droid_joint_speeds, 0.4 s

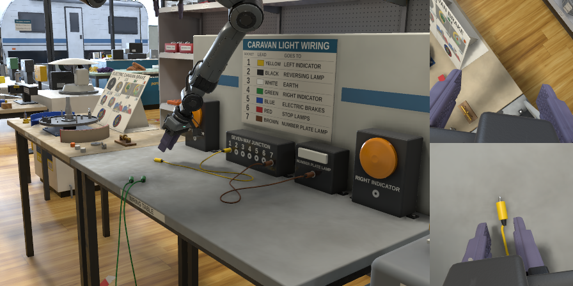R joints 51 32 -113 82 -17 -4 44, 365 -74 865, 5 53 -85, 100 -10 0, 30. L joints 65 -3 -24 52 5 -92 27, 777 151 1338, 46 22 -86, 28 -96 -10, 94. Torso joints 669. Base. Camera -988 -899 1229, 88 41 -22, 43 -90 1

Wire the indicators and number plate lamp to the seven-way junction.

[-0.06, -0.09, 0.01, -0.13, 0.03, 0.03, -0.02, 0.68, 0.00, 0.00, 0.00, 0.00, 0.00, 0.00, 0.00, 0.00, 0.000, 0.000, 0.000, 0.000]
